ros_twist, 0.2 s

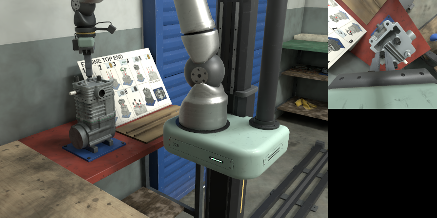R 152 -401 1010, 1 0 -100, 64 77 0, 12. Base. Camera 806 509 1273, -71 -62 -35, -65 76 -1

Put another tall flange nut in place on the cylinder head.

twist: {linear: {x: 0.002, y: 0.000, z: 0.000}, angular: {x: 0.00, y: 0.00, z: -0.60}}
gripper: {position: 0.027}
cmd_vel: {linear: {x: 0.000, y: 0.000}, angular: {z: 0.00}}
